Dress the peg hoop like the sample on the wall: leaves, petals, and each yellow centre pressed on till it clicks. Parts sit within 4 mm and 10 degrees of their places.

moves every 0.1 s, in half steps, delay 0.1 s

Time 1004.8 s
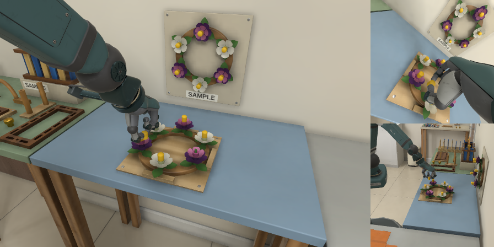C531 R482579362499600500550501587003t517533606i518560607m506544564e436473274

R609510478501524498500
R602508478501522498500
R592504482501518498500
R571504486499514497500
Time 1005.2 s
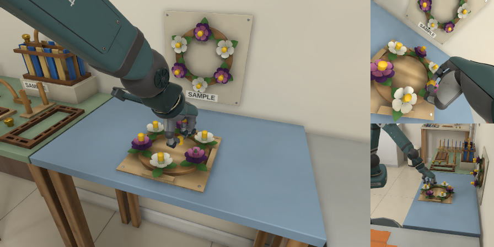C531 R503580359500600500564500577003t517533606i518560607m506544564e443475279

R548502490498508499500
R525502493
R510500496501502498500
hold
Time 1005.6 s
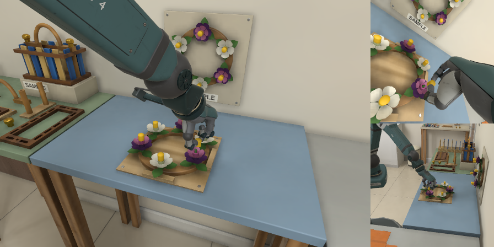C531 R512581358500600500567500574003t517533606i518560607m506544564e447476281

hold
R497508503500498500500
R491514505
R491518505500498500500
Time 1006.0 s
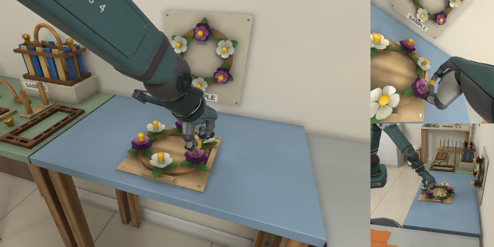C531 R511582358500600500567500574003t517533606i518560607m506544564e447476281

R497516503
R499516502
R500514500
hold
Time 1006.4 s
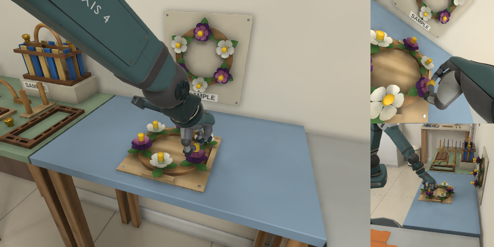C531 R511585358500600500567500574003t517534605i518560607m506544564e448477283

hold
hold
R500502500t500501500i500498500
Rt501500500i500499500
Rt500498500i500502500
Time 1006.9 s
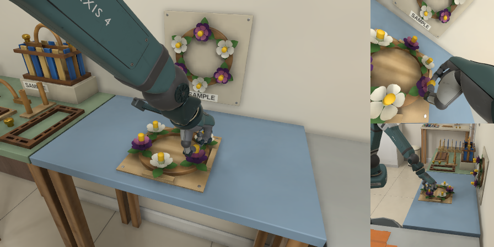C531 R511586358500600500567500574003t517534605i518560607m506544564e449477284

hold
hold
hold
R500492500
